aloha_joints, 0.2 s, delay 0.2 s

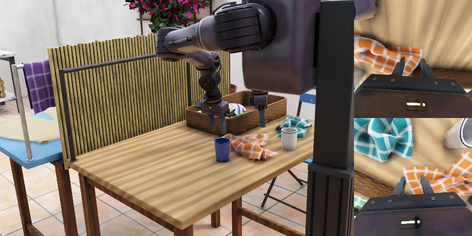R joints 88 77 -120 120 -66 -15 102, 305 -342 63, -8 -4 -100, -47 88 1, 41. L joints 80 -13 -109 66 -60 1 73, 412 -179 62, -3 -19 -98, 99 -13 0, 42. Torso joints 795. Camera -448 1068 583, 62 -72 -29, -77 -64 -5
[1.395, -0.224, -1.909, 1.155, -1.043, 0.016, 1.268, 0.38, 1.532, 1.349, -2.100, 2.093, -1.158, -0.260, 1.780, 0.37, 0.795]

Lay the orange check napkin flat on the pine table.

[1.389, -0.227, -1.912, 1.148, -1.038, 0.014, 1.265, 0.38, 1.522, 1.345, -2.103, 2.084, -1.144, -0.263, 1.771, 0.37, 0.795]
